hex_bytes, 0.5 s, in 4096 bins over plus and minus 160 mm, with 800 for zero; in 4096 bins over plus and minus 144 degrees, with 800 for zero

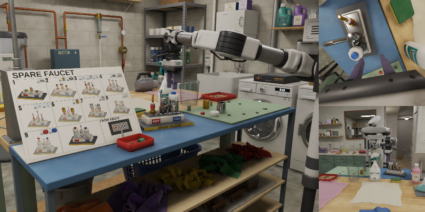R 60 182 1304, 0 100 -1, -42 1 91, 46. Base. Camera 1208, 0 21 98, 100 -1 0

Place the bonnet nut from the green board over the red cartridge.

2B9A4995C80080080095A800800800
